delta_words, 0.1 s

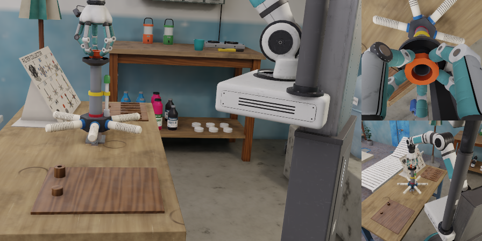R -272 178 1425, 0 100 0, 100 0 -4, 44, tips 0 -29 145, 29 -9 146, 17 25 145, -17 25 146, -29 -9 146. Base. Camera 482, 2 27 96, 100 -6 0

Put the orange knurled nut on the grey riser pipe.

R down 3 cw 2 close 15t500524487i465517476m480467475r521466475l536517474 B500500500
